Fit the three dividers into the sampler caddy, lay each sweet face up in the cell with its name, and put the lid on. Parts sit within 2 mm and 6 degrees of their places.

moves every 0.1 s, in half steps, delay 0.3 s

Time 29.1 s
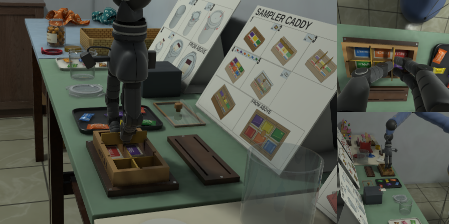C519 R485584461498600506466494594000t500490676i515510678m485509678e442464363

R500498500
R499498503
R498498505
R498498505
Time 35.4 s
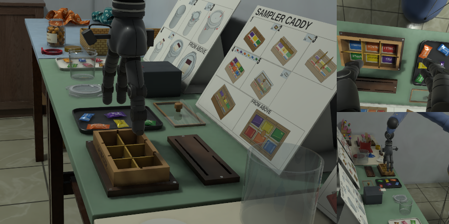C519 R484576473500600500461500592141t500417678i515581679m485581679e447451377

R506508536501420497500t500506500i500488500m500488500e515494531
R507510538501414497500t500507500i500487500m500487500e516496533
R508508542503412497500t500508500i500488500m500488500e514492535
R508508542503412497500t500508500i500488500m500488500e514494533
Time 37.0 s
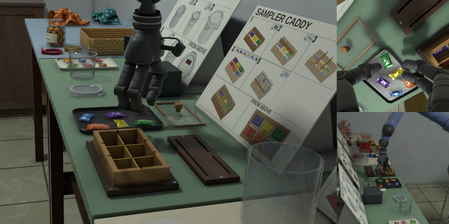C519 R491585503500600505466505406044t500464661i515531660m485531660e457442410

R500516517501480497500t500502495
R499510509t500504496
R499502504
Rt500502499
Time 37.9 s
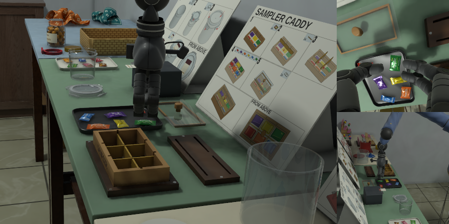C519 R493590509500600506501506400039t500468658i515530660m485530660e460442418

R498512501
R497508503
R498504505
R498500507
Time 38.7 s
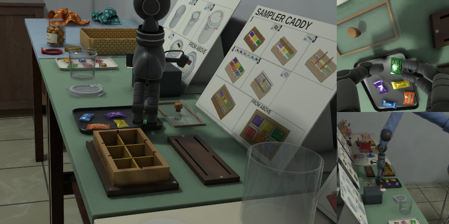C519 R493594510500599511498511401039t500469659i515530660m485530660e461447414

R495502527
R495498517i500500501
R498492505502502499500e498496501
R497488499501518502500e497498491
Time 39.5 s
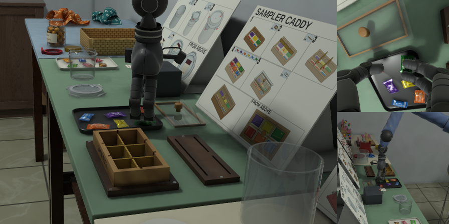C519 R492593516500599511489511401039t500469659i515530660m485530660e462447419

R487498498497594510500e508528487
R486498496497596510500e507532485
R488498496497596510500e507534483
R486498496496596508500e507532489
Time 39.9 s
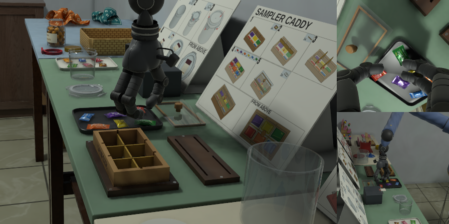C519 R490592515500600510437508423039t500469659i515530660m485530660e463451416

R486498496496596508500e507532489
R489496498496596508500e507532489
R489498498496596508500e506532487
R487498498498596507500e504530488
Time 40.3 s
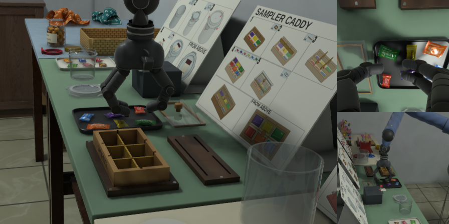C519 R487592514500600508401502483039t500469659i515530660m485530660e464458412

R487498498498596505500e504530488
R488498496496596506500e505528490
R489498498496596506500e505526496
R486498496498596505500e504528492
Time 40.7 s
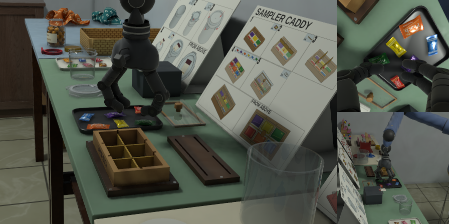C519 R485592513500600506415497552039t500469659i515530660m485530660e465463410

R486498496498596505500e503528490
R486498496497596503500e504528492
R487498498497596503500e504526499
R489498498497596503500e503524497
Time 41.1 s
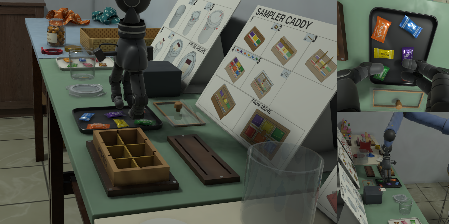C519 R483592512500600504470496595039t500469659i515530660m485530660e466469408

R489498498497596503500e502514499
R486498496497594503500e499488503
R486498496496590501500e498478507
R489496498498578501500e495464510
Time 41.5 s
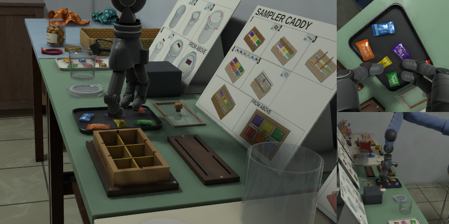C519 R480592511500600502540498591039t500469659i515530660m485530660e466473407

R491498499498564501500e497476510
R496500499498548501500e501498502
R496508499500532500500
R497506499500516500500
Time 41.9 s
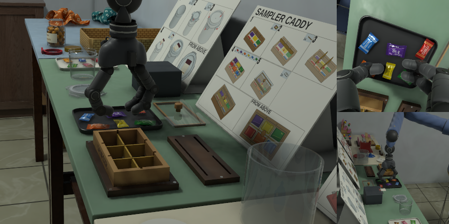C519 R478592510500600501583500556039t500469659i515530660m485530660e466469409

hold
R497496503
hold
Rt500504500i500496500m500496500
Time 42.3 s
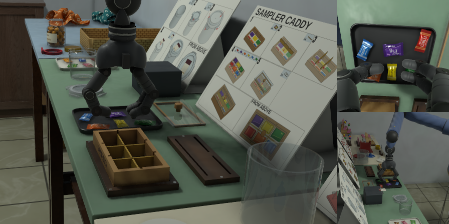C519 R478593509500600500595500532039t500469659i515530660m485530660e466469409

R496502501500498500500t500502499i500498499m500499499
R494506500499494498500t500501500i500498500m500499500
R494508500t500501499i500498499m500498500
R496508501t500505498i500495498m500495499
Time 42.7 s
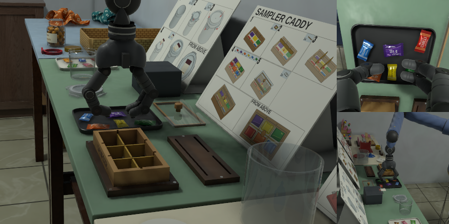C519 R477593510500600500595500532035t500470659i515528660m485528660e466469409

R499506503t500499500i500499500m500500501
R499506503t500503500i500497500m500498500
R499506503t500499501i500501501m500500501
R498504501t500500501
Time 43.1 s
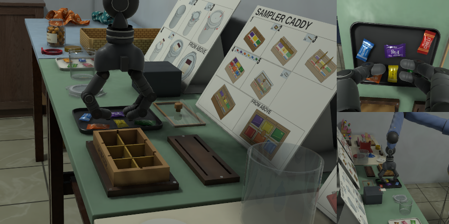C519 R477595509500600500594500535029t500473657i515525659m485525659e466470409

R498504501
R498498501
hold
R499498503
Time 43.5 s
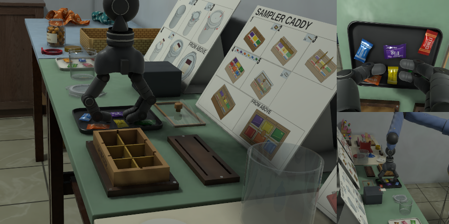C519 R477597509500600500594500535030t500473658i515525660m485525660e466471409

hold
hold
hold
hold
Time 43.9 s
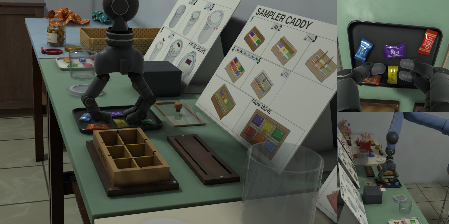C519 R477597509501600500594499535030t500473659i515525660m485525660e466471409

Rm500501500
R499496503t500505500i500496500m500495500
R499494503
Rt500505500i500495500m500495500
Rt500503500i500495500m500495500
Rt500503500i500496500m500495500
R498498501t500503500i500495500m500495500
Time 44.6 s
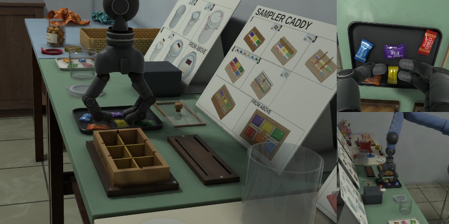C519 R477596510500600500594500535024t500476659i515522660m485522660e466471409

Rt500503500i500496501m500495500
Rt500499500i500496501m500500499
Ri500495500m500500499
Ri500494499
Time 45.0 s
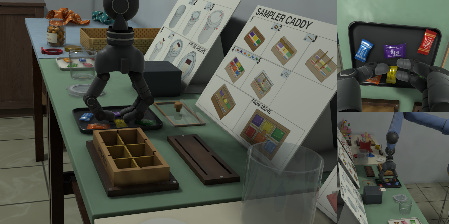C519 R477596510500600500594500535015t500479659i515517660m485517660e466471409

Ri500494499
Rt500502499i500498500
Rt500504499m500498500
Rt500504500i500498500
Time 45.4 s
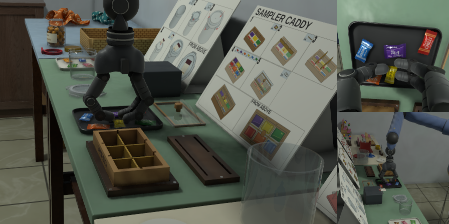C519 R477596510500600500594500535013t500479659i515511660m485516660e466471409

Rt500502500i500499500m500499500
Rt500503498i500498499m500497498
Rm500496498
Rt500504498i500497499m500494498
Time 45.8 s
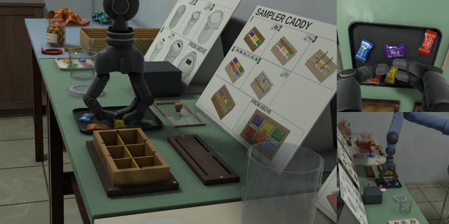C519 R477596510500600500594500535010t500481659i515509660m485517661e466471409

R498494501
R498488501
R499482503
R499482498498490501500
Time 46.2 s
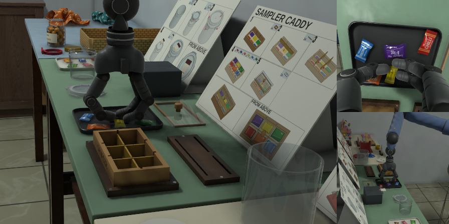C519 R477596510500600500594500535008t500481659i515507659m485517661e466471409

R502484487493472498500
R505484473486450496500
R508482461480430497500e496452525
R510480456477416500500e494444530
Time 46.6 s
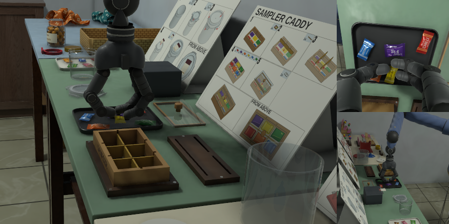C519 R477594509500600500593500537007t500481659i515505659m485517661e466469409

R512478449473408503500e492444537
R511480447470404506500e492448537
R513478447467404509500e492450539
R514478449465406514500e492452543
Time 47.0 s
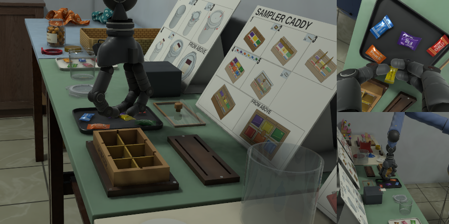C519 R479590501505599489565506576007t500481659i515505659m485517661e465460413

R514478449464408519500e492456543
R514478449461408522500e493460545
R513478447461410527500e493462545
R511478447459412529500e491466548
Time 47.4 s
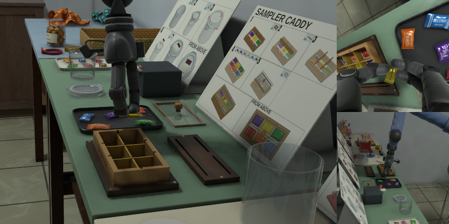C519 R483586489512595472500528596007t500481659i515505659m485517661e463448421

R511478447457414534500e493470547
R512480451458418536500m500494496e485456567
R513482453458424536500e479448579
R511480454458430538500e482462570
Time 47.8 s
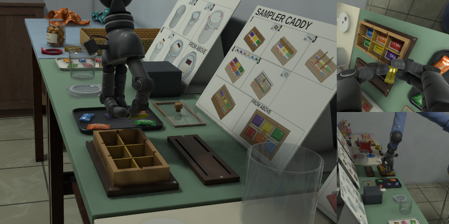C519 R486582476519588457436544563007t500481659i515505659m485517661e460439430

R511480452458432542500e491480552
R512482451456434545500e492484556
R512486456460442542500e484474580
R508492463465454533500e485482571
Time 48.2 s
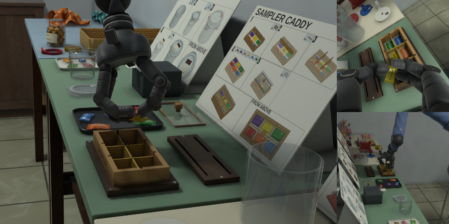C519 R489578465525578443405532503007t500481659i515505659m485517661e456430444

R505500471478472521500e498502537
R505510477489486512500e508514510
R504508486496494506500e507512502
R499502498
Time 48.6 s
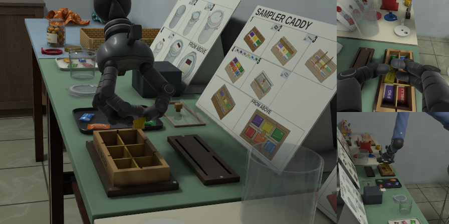C519 R492576456529569434408500461007t500481659i515505659m485517661e453424457

hold
hold
R497504510494502496500
R495514517491504493500
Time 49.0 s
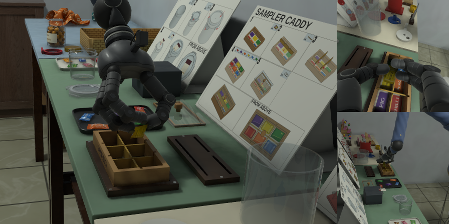C519 R493577451530566431413489452007t500481659i515505659m485517661e454426458

R496522518489506493500
R495524515492504494500
R495524510
R496520506
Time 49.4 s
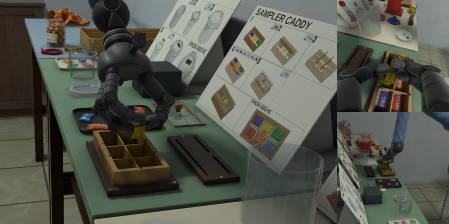C519 R493579453531563429412490453007t500481659i515505659m485517661e455429464

R497516503
R498510505
R498504505
hold
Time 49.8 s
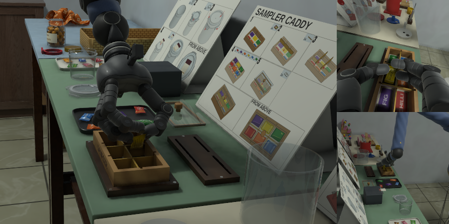C519 R492584455531560426411491455007t500481659i515505659m485517661e457436470

hold
R498498501t500503499m500496498e506510494
R498500501t500501500m500498499e506512494
Rt500499500i500501500m500501500
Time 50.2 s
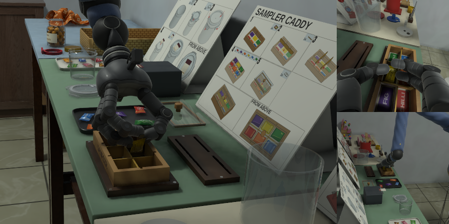C519 R492586456531560426411491455007t500481659i515505659m485517661e458437471

Rt500498500i500503500m500502500
R499494503t500496500i500504500m500504500
R499490503t500492500i500514501m500508500
R499482503t500487500i500516501m500513500
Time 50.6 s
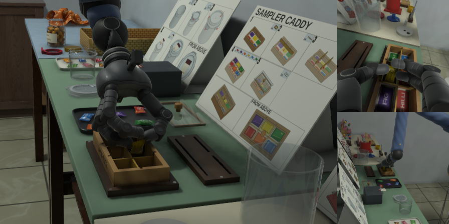C519 R492586455531560426411491455008t500481659i515505659m485517661e459438470

R497476503t500492499i500517501m500509499
R491470516502502499500i500513500e483472519
R486468532507506495500t500499500i500508501m500501500e473460533
R478474559521518486500t500501500e478460504
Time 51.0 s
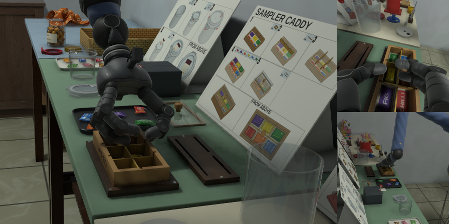C519 R492584456531560426411491455026t500472659i515517659m485525661e458436469

R472488576539532478500t500501500i500501500e491470457
R468502583552548473500e504482420
R465514588560558471500e512496400
R464518591563566474500e517512392
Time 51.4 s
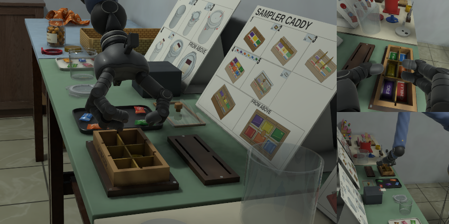C519 R490579462530564429408498460039t500468659i515529660m485530660e453429473

R465518593560570479500e522524386
R466520595559574486500e524540388
R465522593556576491500e525554390
R467520588552576497500e524562392
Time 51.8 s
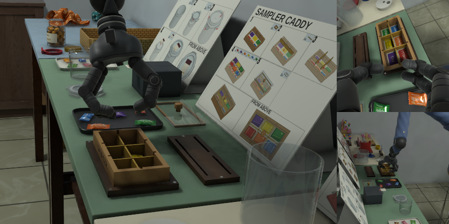C519 R482582481521584450404526504038t500469659i515529660m485530660e454426455

R468520583547572502500e526576398
R471522574540560505500e527590408
R476522559530546506500
R483520542518530504500
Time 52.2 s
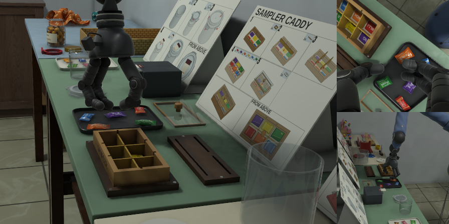C519 R475587501508597478425520563038t500469659i515529660m485530660e459435435

R490518531510514503500
R493510517
R496504506503502501500
hold
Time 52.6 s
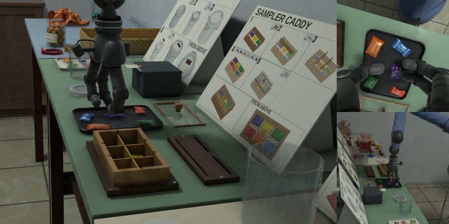C519 R470592514501600498451502587038t500469659i515529660m485530660e463450423

hold
hold
hold
R500506500t500505500i500495500m500495500
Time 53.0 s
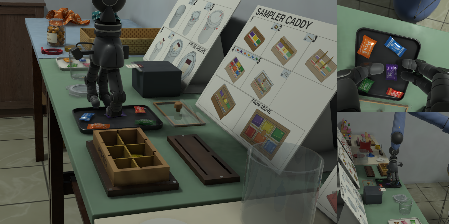C519 R469594516500600500453500588038t500469659i515529660m485530660e464452422

R502514499
R502514499i500495500m500495500
R501508502t500503500i500495500m500495500
Ri500495500m500495500
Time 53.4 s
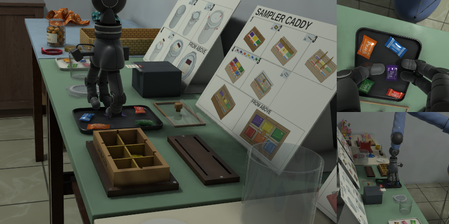C519 R469595516500600500453500588033t500472659i515527660m485528660e464453422

Rt500502500i500495500m500495500
R496498501t500503500i500495500m500495500
Rt500504500i500495500m500495500
Rt500499500i500495501m500499500
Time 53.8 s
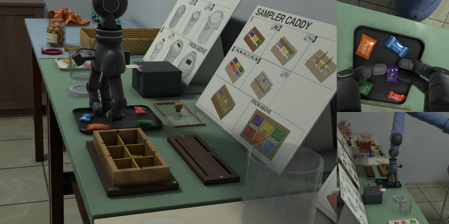C519 R470597516500600500453500588024t500475659i515522660m485522660e465454422

Ri500495500
Ri500495500m500500499
Ri500495500
Ri500495500
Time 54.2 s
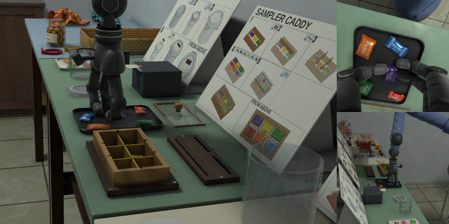C519 R470596516500600500453500588019t500476659i515515660m485519661e465454422

Rt500503500i500500499
Rt500505499i500499499m500498499
Rt500506498i500499499m500496499
hold
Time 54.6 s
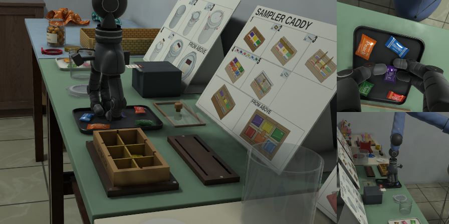C519 R470597516500600500453500588016t500475659i515509660m485519660e465455422

R499496503i500498499m500495498
R499492503
R498484501
R499480498497496499500
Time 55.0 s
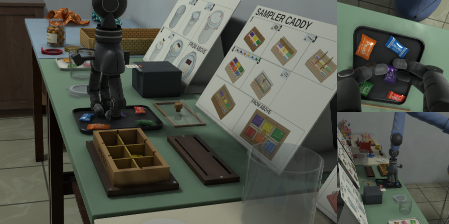C519 R470597516500600500453500588014t500478659i515509659m485520661e465454422

R505478485488482496500
R510476469478466493500e489450548
R517472452466448493500e485434573
R520466438456434494500e481428596
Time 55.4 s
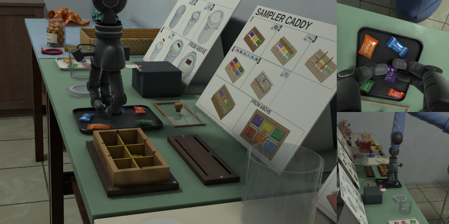C519 R470594515500600499451501587013t500478659i515508659m485520661e464453422

R526464429447426500500e477430614
R528462422441424506500e472440626
R529460420435424514500e472454631
R529460420433428519500e472468633
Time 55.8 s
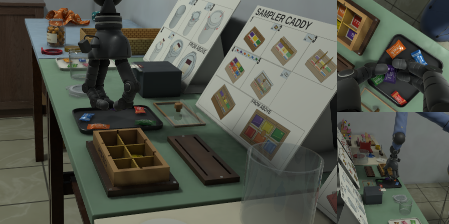C519 R474588503510596475421523557013t500478659i515508659m485520661e461440436

R528462422432434524500e474486632
R527466425433442528500e478502624
R523474433440454528500
R521482444449464524500
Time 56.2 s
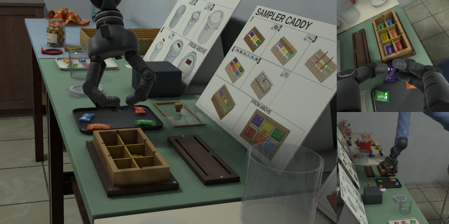C519 R481581487521582447404526503013t500478659i515508658m485520661e455428461

R513496459465476516500e487518577
R507506472480488509500e482508568
R502504487e488506544
hold
